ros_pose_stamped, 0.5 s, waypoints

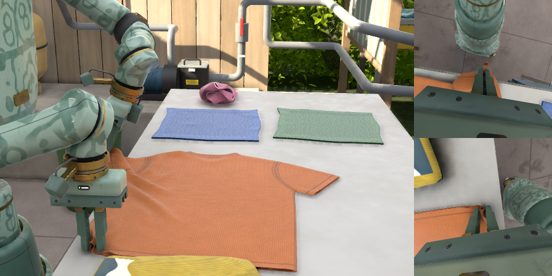R 390 -257 814, 1 -1 -100, -100 -8 -1, 14. L 295 80 853, -35 -3 -94, -7 100 -1, 3. Base. Camera 712 -1006 1269, -17 93 -33, 98 18 0
right_pose: {position: {x: 0.3902, y: -0.2566, z: 0.8141}, orientation: {x: -0.735, y: 0.678, z: -0.009, w: 0.000}}
right_gripper: {position: 0.0140}
left_pose: {position: {x: 0.2949, y: 0.0801, z: 0.8533}, orientation: {x: 0.031, y: -0.984, z: 0.011, w: 0.176}}
left_gripper: {position: 0.0031}
base: {forward: 0.0000, left: 0.0000, turn_left: 0.000}

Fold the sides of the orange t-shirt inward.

right_pose: {position: {x: 0.3985, y: -0.2571, z: 0.8101}, orientation: {x: -0.733, y: 0.680, z: -0.007, w: 0.000}}
right_gripper: {position: 0.0053}
left_pose: {position: {x: 0.2951, y: 0.0801, z: 0.8537}, orientation: {x: 0.031, y: -0.983, z: 0.011, w: 0.179}}
left_gripper: {position: 0.0011}
